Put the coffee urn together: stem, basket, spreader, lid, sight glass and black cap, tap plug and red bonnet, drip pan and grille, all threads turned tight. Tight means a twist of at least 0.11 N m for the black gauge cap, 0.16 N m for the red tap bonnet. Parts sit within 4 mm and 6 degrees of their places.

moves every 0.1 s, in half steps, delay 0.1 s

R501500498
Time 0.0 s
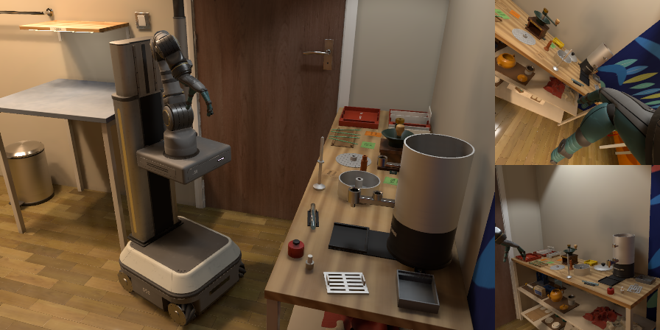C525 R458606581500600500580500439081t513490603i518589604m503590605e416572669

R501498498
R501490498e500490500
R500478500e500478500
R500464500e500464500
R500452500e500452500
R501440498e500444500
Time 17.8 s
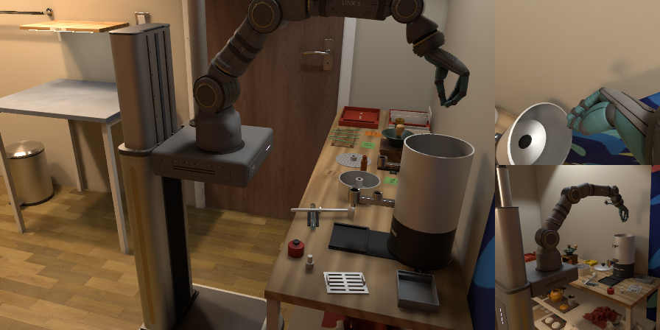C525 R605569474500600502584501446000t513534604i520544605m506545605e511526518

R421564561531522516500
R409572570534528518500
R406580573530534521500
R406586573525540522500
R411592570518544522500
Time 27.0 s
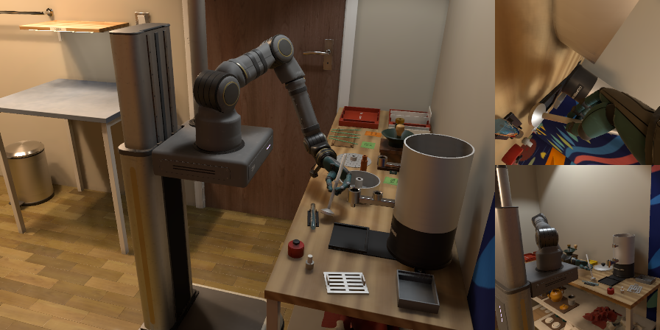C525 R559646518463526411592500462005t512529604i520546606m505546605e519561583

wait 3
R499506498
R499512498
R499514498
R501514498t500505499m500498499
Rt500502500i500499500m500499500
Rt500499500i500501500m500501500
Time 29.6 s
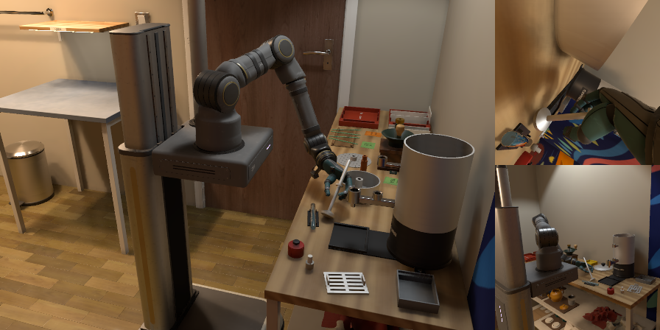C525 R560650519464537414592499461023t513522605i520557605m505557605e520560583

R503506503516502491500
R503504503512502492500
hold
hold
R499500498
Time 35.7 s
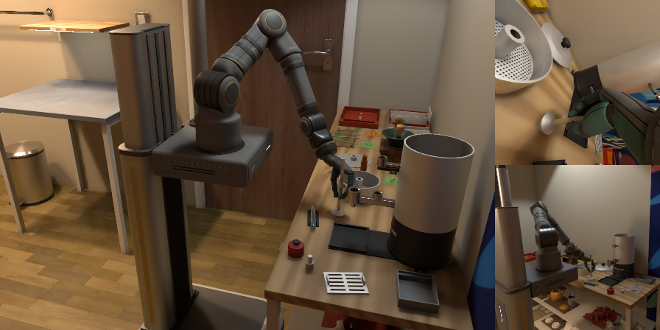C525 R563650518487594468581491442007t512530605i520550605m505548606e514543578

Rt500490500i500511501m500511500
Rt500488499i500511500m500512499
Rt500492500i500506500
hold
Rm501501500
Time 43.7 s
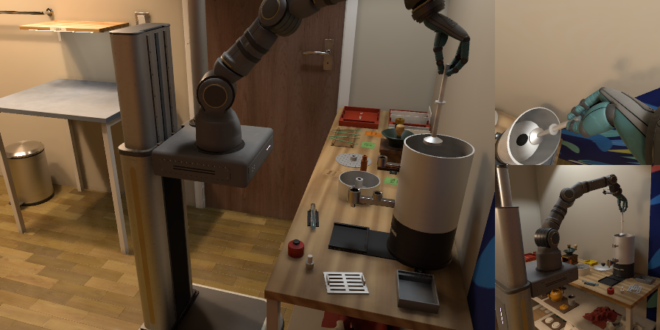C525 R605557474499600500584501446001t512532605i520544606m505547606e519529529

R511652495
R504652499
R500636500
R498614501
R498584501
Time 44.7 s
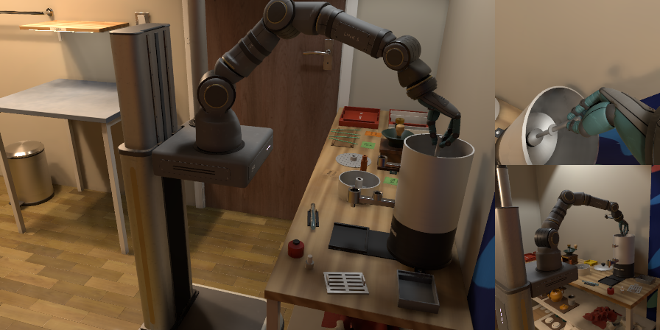C525 R606592473500600500585500447001t512532605i520544606m505547606e521531532

hold
hold
hold
hold
hold
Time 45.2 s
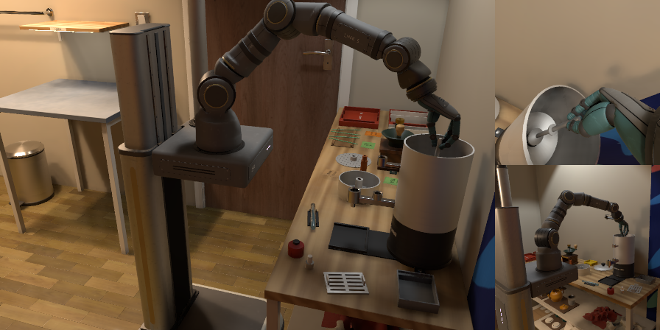C525 R606592473500600500585500447001t512532605i520544606m505547606e522531532

R499502498
R499508496
R499512496
R499514496
R499516496
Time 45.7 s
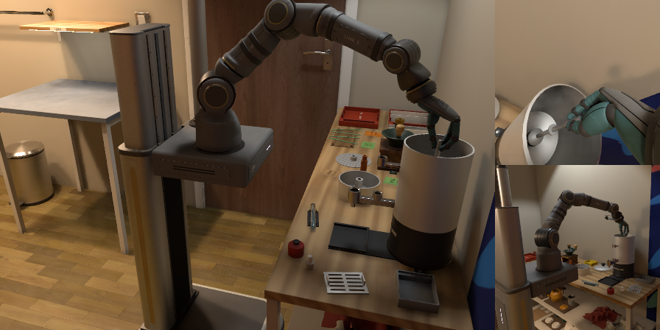C525 R606594473500600500585500447001t512532605i520544606m505547606e522531532

R499516496
R499518498
R499518502
R499518504
R500516506
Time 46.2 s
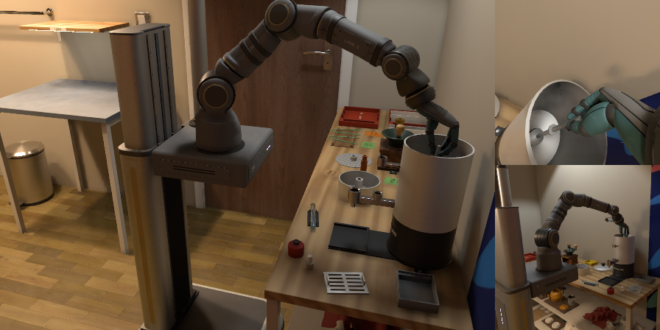C525 R606597473500600500585500447001t512532605i520544606m505547606e522532532

R499510504
hold
hold
hold
Rt500506498i500498499m500496498
R499500498t500502499i500499499m500499499
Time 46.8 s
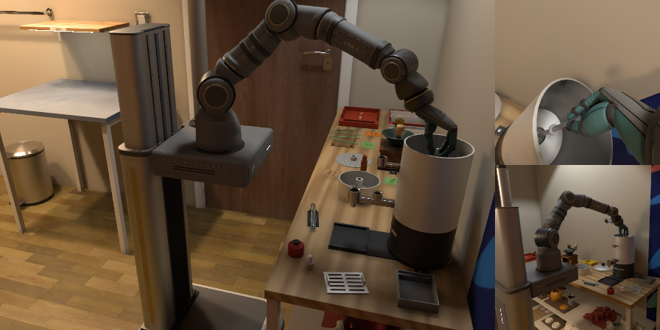C525 R606599474500600500585500447002t512531605i520544606m505547606e522532532

Rt500499500i500501500m500501500
Rt500499500i500502500m500501500
Rt500498500i500502500m500502500
Rt500497500i500503500m500503500
Rt500495500i500507500m500506500
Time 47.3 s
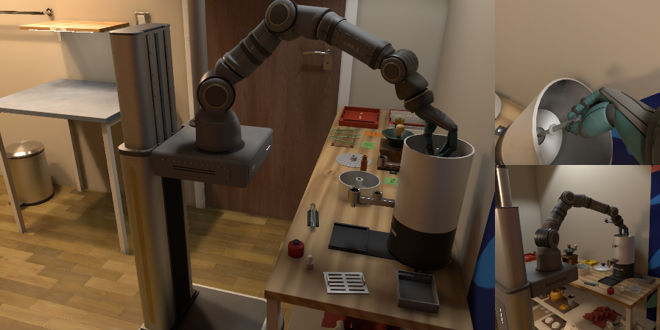C525 R606599474500600500585500447007t512529605i520547605m505550606e522532532

Rt500493500i499511500m500508500
Ri500508500m500505500
hold
hold
hold
hold
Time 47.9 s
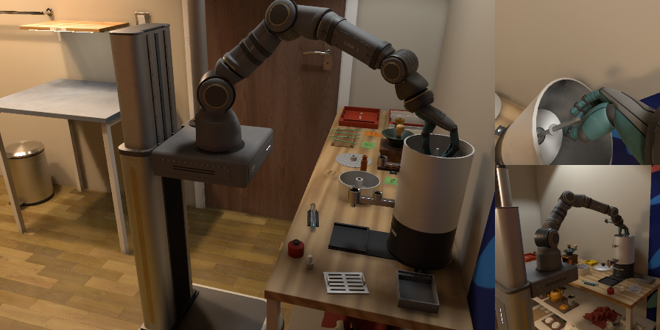C525 R606599474500600500585500447022t512522605i520556605m505557606e522532532

hold
R500480500
R499460502t500499500i500502500m500501500
R493436521t500493500i500507500m500507500
R487424545t500491500i500509500m500509500
R479432582
R470450612
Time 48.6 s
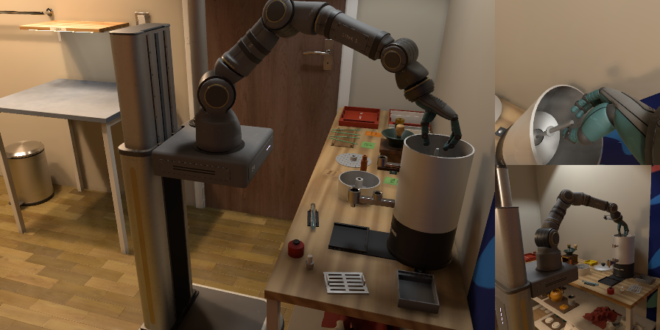C525 R605590477500600500585500447035t512516605i520564606m505564606e518528536

R463482632
R461510639
R462540635e442474563
R465564630e454486560
R464582621e469496560
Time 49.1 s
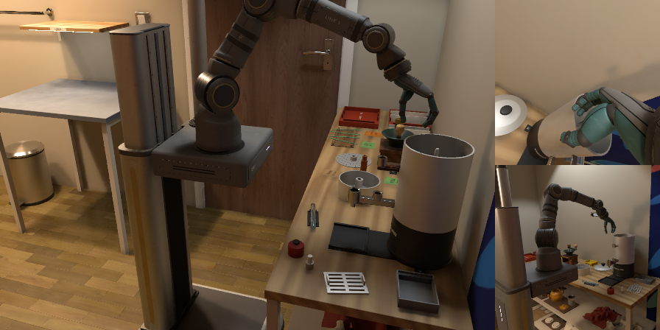C525 R599588499500600500585499447040t512513605i520566605m505566606e508522546

R467594615e479506560
R467602608e490514563
R468606604e499522565
R469610600e504528567
R468614596e511536570
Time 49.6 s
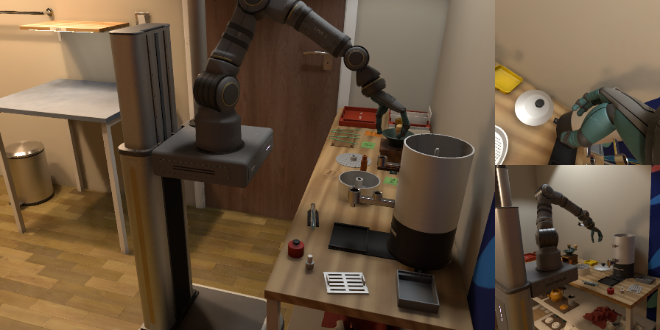C525 R592607523500600500585500447040t512513605i520566605m505566606e504524560

R471618593e515544571
R472620588e519552570
R474624581e523560568
R476624573
R480614557
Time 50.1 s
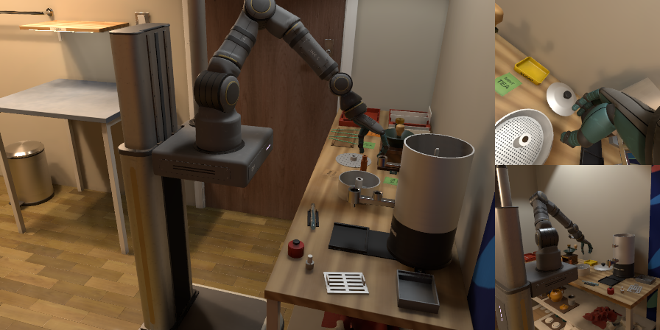C525 R587630541500600499585500447040t512513605i520566605m505566606e507533573

R484596542
R490572523
R495548512
R499530504
R500518500
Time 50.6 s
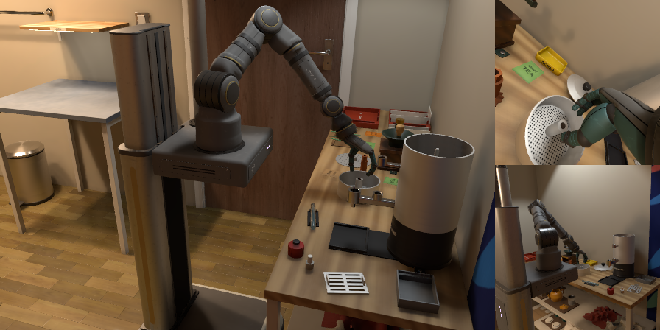C525 R585645548500600500585500447040t512513605i520566605m505566606e511541579

hold
hold
hold
R499500498
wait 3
R499516496
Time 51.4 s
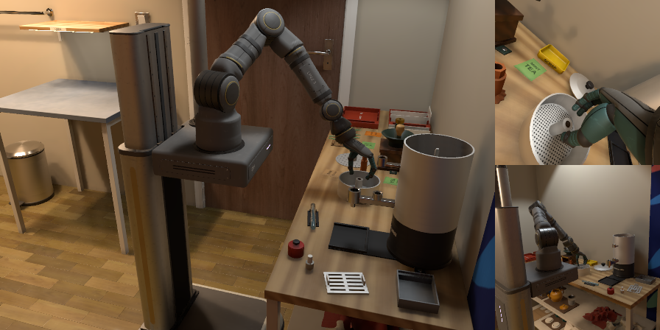C525 R585648548500600500585500447040t512513605i520566605m505566606e512543579

R499532496t501505500i500497500m500496500
R499544496t501504500i500498500m500498500
R499542498t501509499i499496500m500496499
R499530498t500501500i500499500m500499500
Rt500506499i500496499m500496499
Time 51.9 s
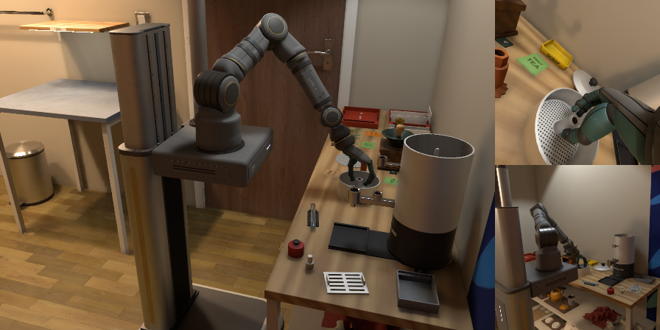C525 R584654548500600500585500447031t513519604i520563606m505562605e515546579

R499508498t500498500i500498500m500499500
Rt500501500i500497500m500498500
Rt500503500i500496500m500496500
Ri500495500m500495500
Rt500504500i500495500m500495500
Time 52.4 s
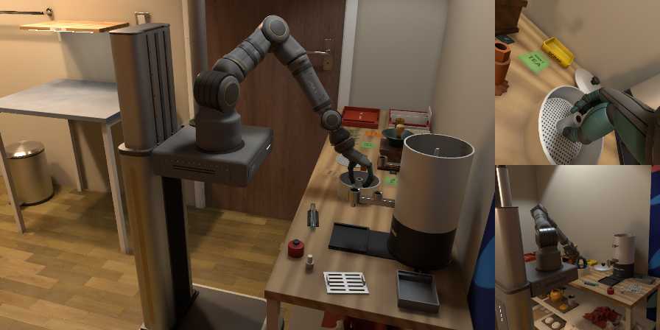C525 R584655548500600500585500447022t513522604i520557605m505557605e516547579

Rt500504500i500495500m500495500
Ri500495500m500495500
Rt499498500i500495500m500495500
Rt500502499i500499499m500499499
Rt500510497i499498499m500497498
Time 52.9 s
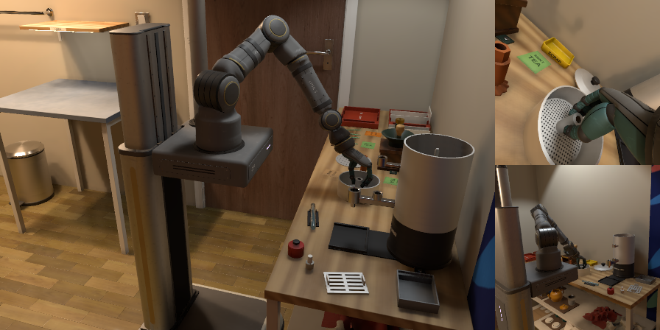C525 R584655548500600500585500447017t513522605i520551605m505552605e516547579

Rt501517495i499496498m500495497
Rt501517495i499494498m500493497
R499496498i499493498
R501492498
R501478496
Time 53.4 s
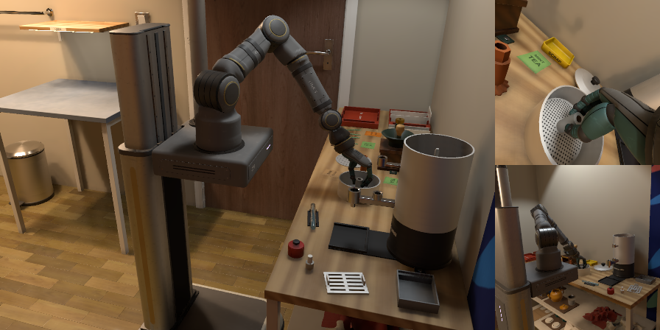C525 R584655548500600500585500447014t513526604i520552605m506553605e516547579

R500458494m499492497
R503426487
R506396478
R511374466
R514364453
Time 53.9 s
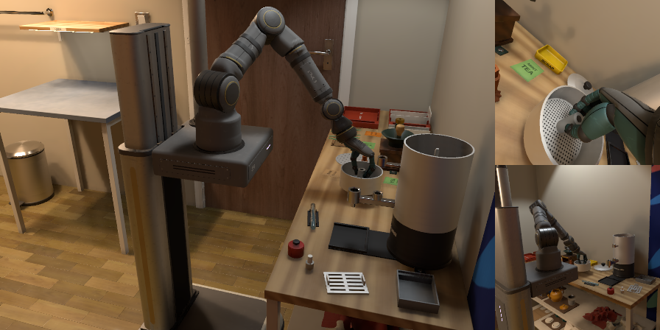C525 R585641545500600500585500447014t513526604i520552605m505553605e510538576

R516360446
R517360440
R520362435
R521364430
R521366426500498500500
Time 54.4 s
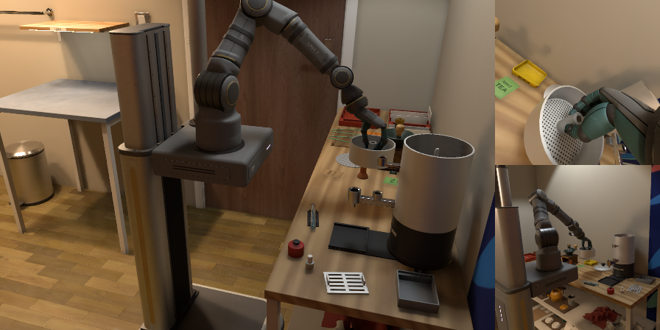C525 R588618536500600500585500447014t513526604i520552605m505553605e504528568

R523366423
R524370419
R525372415
R527378408
R529386401
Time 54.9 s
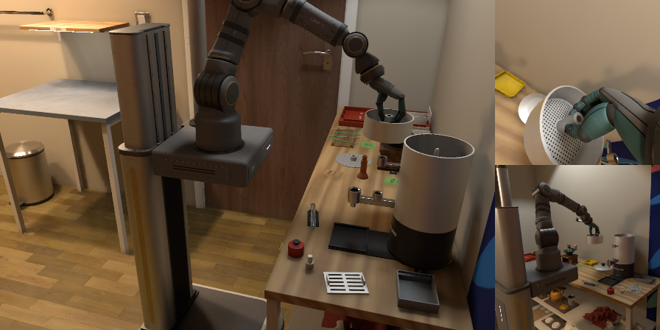C525 R593593522500600500585500448014t513526604i520552605m505553605e499520557

R530402388
R533420377
R536442364
R536462358
R538484355
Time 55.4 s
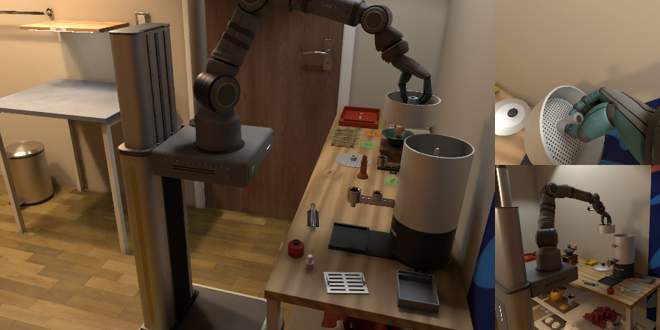C525 R599576500500600500585500448014t513526604i520552605m505553605e505520547

R536500358500502500500
R530512374
R522520399
R513522434e534530466
R507522465e519518485
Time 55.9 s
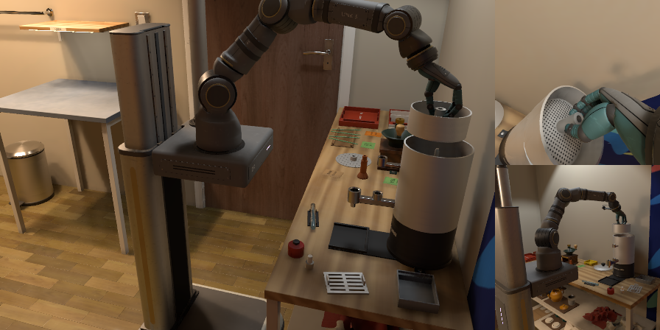C525 R606577475499600500585501447014t513526604i520552605m505553605e520529534

R502518485499500498500e510510497
R500512494
R499508498
hold
hold
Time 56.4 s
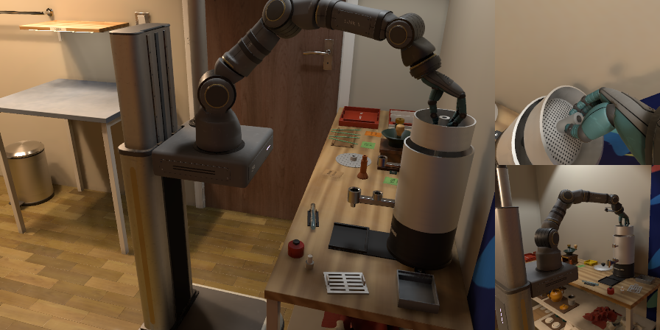C525 R606580473500600500585500447014t513526604i520552605m505553605e521530533

hold
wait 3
R498512501499500498500
R498524501497500497500
R498532501
R498532501
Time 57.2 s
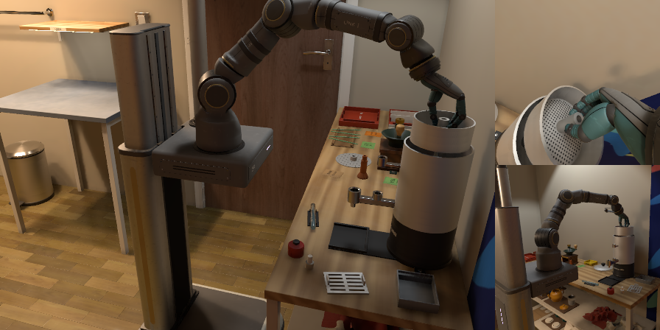C525 R606582473501600500585499447014t513526604i520552605m505553605e521530534

R498526501
R500522500
hold
hold
R499502498
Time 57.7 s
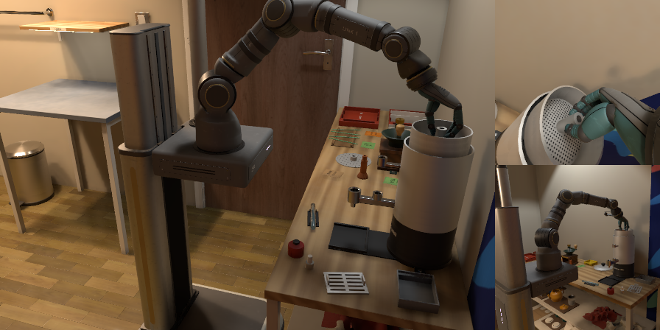C525 R606587474501600499585498447014t513526604i520552605m505553605e521530534

hold
hold
R498512499
R498526499
R499548498
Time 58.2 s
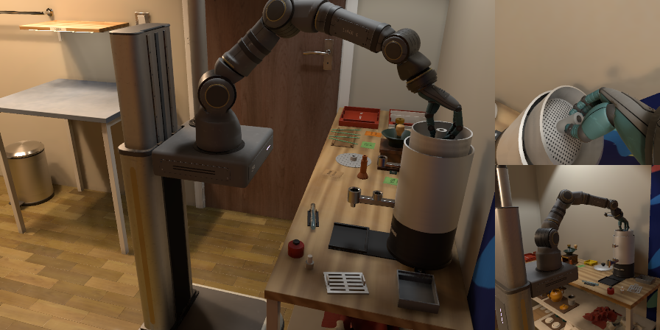C525 R606588474501600499585498447014t513526604i520552605m505553605e521530534

R499566498
R500576500
R500578500
R500564500
R499548498
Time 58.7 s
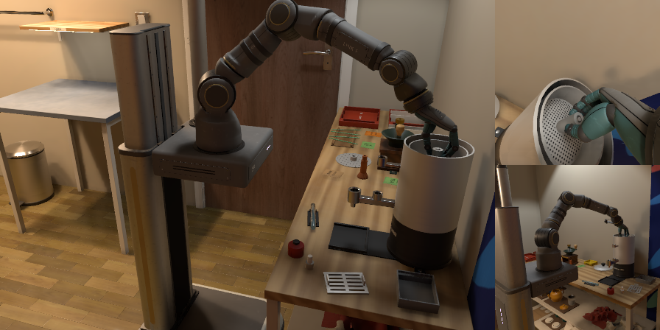C525 R606601474501600499585498447014t513526604i520552605m505553605e523532533

R499528498
hold
hold
R498500501
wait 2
Rt501510497i499495498m500494497
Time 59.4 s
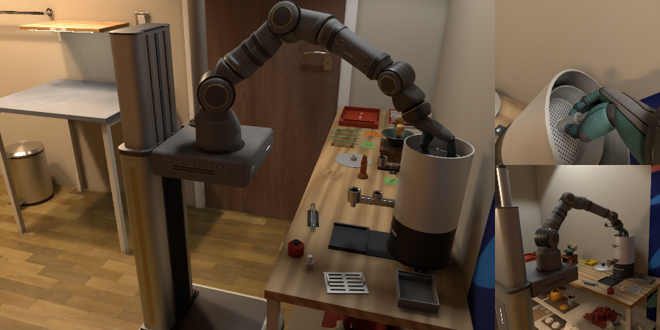C525 R606605474501600499585498447014t513526604i520552605m505553605e524534532

Rt500504499i500498499m500498499
Rt500499500i500501500m500501500
Rt500499500i500501500m500501500
Rt500498500i500502500m500502500
Rt500498500i500502500m500502500
Rt500494500i500506500m500506500
R499500498t500495500i500506500m500505500
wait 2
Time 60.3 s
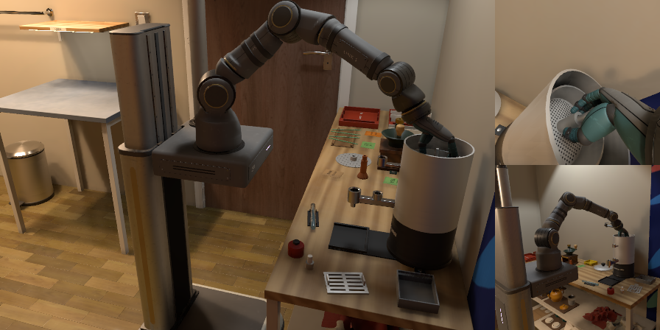C525 R606605474501600499585498447028t513519604i520559605m505560605e524533532

R500496500
R500482500
R500462500
R499436498
R499414502t500496500i500503500m500503500
R498408530t500494500i500505500m500505500
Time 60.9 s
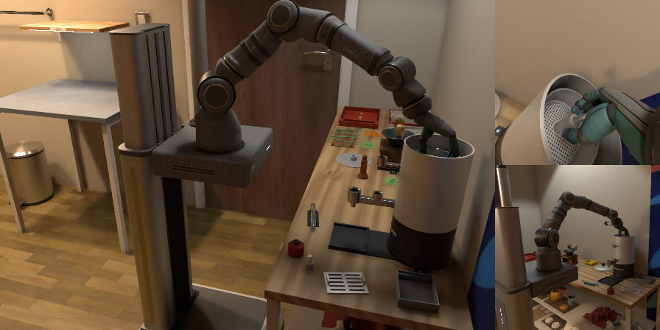C525 R606601474501600499585498447029t513519604i520560605m505561605e523533533

R496416561
R496438599e461468562
R494460622e457470572
R491482637e454474577
R491500643e454480575
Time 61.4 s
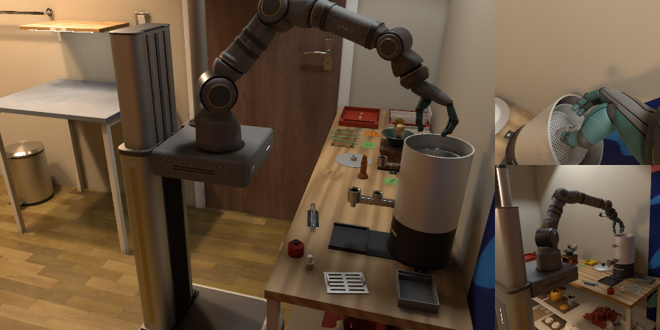C525 R605587488502600498585498447040t513513604i520565605m505566605e515526544

R489516644e458488574
R489530642e464496572
R488542640e467502571
R488550638502498501500e474510571
R489558636e478518572
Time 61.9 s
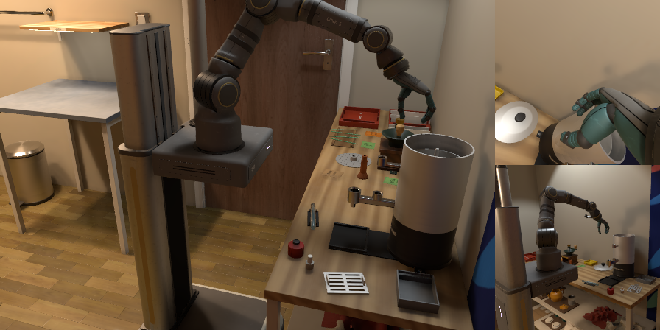C525 R603590513502600498585498447040t513513604i520565605m505566605e509525555

R488562632e481524574
R487566630e482530573
R487568630e485536575
R489570627e487544574
R489572627e486550572
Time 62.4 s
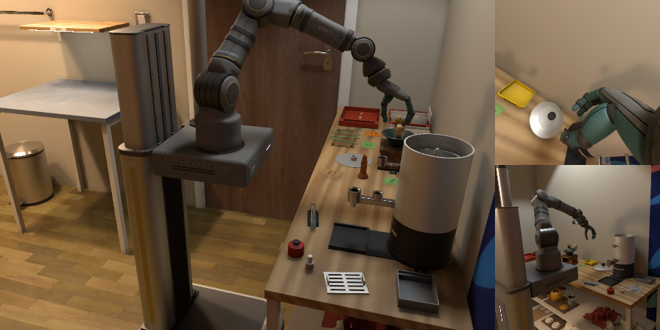C525 R601603541501600499585499447040t513513604i520565605m505566605e505531572

R489574627e488554570
R489574627501502502500
R491574627
R490576625
R490578625
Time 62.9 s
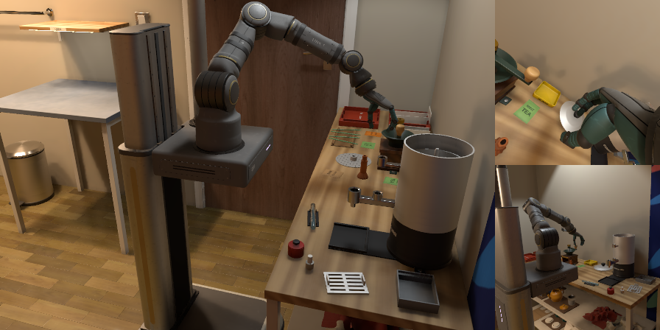C525 R599615563501600499585499447040t513513604i520565605m505566605e503539582

R490578623
R490580623
R490580623
R489582621
R491584619
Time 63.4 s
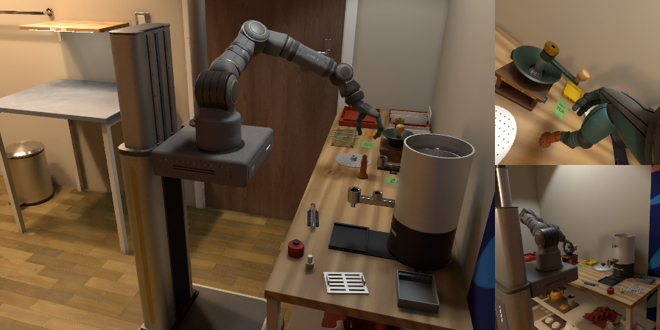C525 R597632589500600499585499447040t513513604i520565605m505566605e501557594

R491588614
R491592606
R493586589
R495576566
R498558540
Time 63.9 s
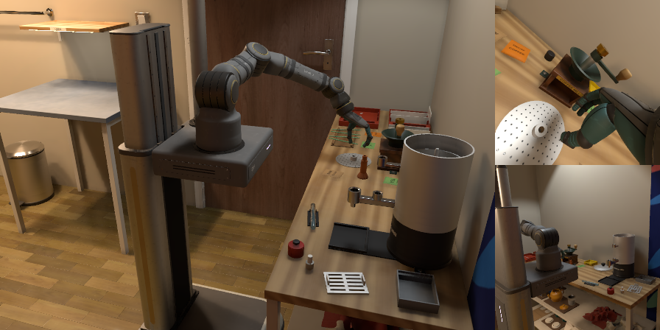C525 R596648610500600499585499447040t513513604i520565605m505566605e504574596

R499542519
R500526506
R498516501
hold
R499504498
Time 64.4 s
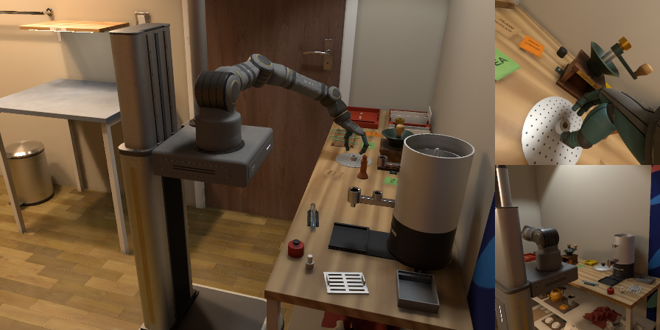C525 R595655614500600499585499447040t513513604i520565605m505566605e505578596

hold
hold
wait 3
R501512498502500501500
R501526498t500503500i500498500m500497500
R501536498i500499500m500499500
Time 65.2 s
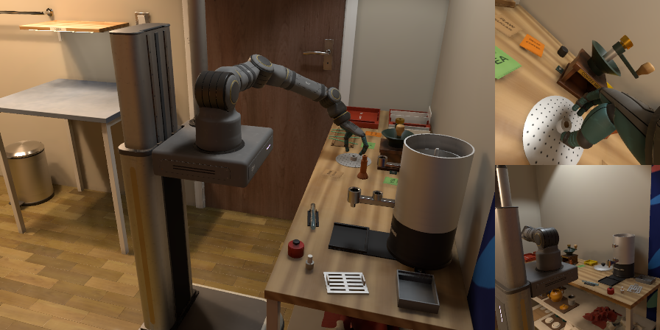C525 R595657614500600500585500447040t513513604i520565605m505566605e506579595

R501534498t500508499i500497500m500497499
R499524498t500503500i500496500m500497500
R499514498t500504500i500497500m500497500
Rt500499501m500499501
Rt500501500i500499500m500499500
